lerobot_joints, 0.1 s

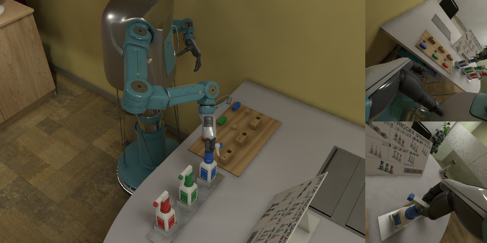R joints 76 81 -89 121 48 -98 126, 369 -479 227, 1 0 -100, 12 -99 0, 9, tips 15 35 124, 22 58 125, 5 60 125. L joints -35 12 15 134 76 -82 35, 190 133 183, -32 -92 -22, -80 14 58, 96, tips 15 12 123, 21 -106 124, 4 -106 125. Torso joints 367. Base. Camera 428 -1448 1281, -12 71 -69, 99 16 -1
{"right_j1.pos": 76.1, "right_j2.pos": 81.4, "right_j3.pos": -89.4, "right_j4.pos": 121.3, "right_j5.pos": 47.8, "right_j6.pos": -97.8, "right_j7.pos": 126.4, "right_grip.pos": 10, "right_thumb_x.pos": 14.8, "right_thumb_y.pos": 34.8, "right_thumb_z.pos": 124.3, "right_index_x.pos": 21.8, "right_index_y.pos": 57.8, "right_index_z.pos": 124.6, "right_middle_x.pos": 4.6, "right_middle_y.pos": 60.3, "right_middle_z.pos": 125.1, "left_j1.pos": -35.4, "left_j2.pos": 12.4, "left_j3.pos": 15.2, "left_j4.pos": 133.9, "left_j5.pos": 76.0, "left_j6.pos": -81.6, "left_j7.pos": 34.7, "left_grip.pos": 100, "left_thumb_x.pos": 15.2, "left_thumb_y.pos": 12.0, "left_thumb_z.pos": 123.1, "left_index_x.pos": 21.2, "left_index_y.pos": -105.7, "left_index_z.pos": 124.2, "left_middle_x.pos": 4.1, "left_middle_y.pos": -106.2, "left_middle_z.pos": 125.3, "t1.pos": 366.8, "forward.pos": 0.0, "left.pos": 0.0, "turn_left.pos": 0.0}

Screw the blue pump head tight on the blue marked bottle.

{"right_j1.pos": 79.0, "right_j2.pos": 73.6, "right_j3.pos": -90.2, "right_j4.pos": 110.5, "right_j5.pos": 60.3, "right_j6.pos": -108.5, "right_j7.pos": 146.2, "right_grip.pos": 0, "right_thumb_x.pos": 18.0, "right_thumb_y.pos": 50.9, "right_thumb_z.pos": 118.9, "right_index_x.pos": 21.0, "right_index_y.pos": 49.4, "right_index_z.pos": 121.4, "right_middle_x.pos": 4.6, "right_middle_y.pos": 53.3, "right_middle_z.pos": 123.1, "left_j1.pos": -35.4, "left_j2.pos": 12.4, "left_j3.pos": 15.1, "left_j4.pos": 133.8, "left_j5.pos": 75.9, "left_j6.pos": -81.5, "left_j7.pos": 34.7, "left_grip.pos": 100, "left_thumb_x.pos": 15.2, "left_thumb_y.pos": 12.0, "left_thumb_z.pos": 123.1, "left_index_x.pos": 21.2, "left_index_y.pos": -105.7, "left_index_z.pos": 124.2, "left_middle_x.pos": 4.1, "left_middle_y.pos": -106.2, "left_middle_z.pos": 125.3, "t1.pos": 367.2, "forward.pos": -0.2, "left.pos": -0.1, "turn_left.pos": 0.0}
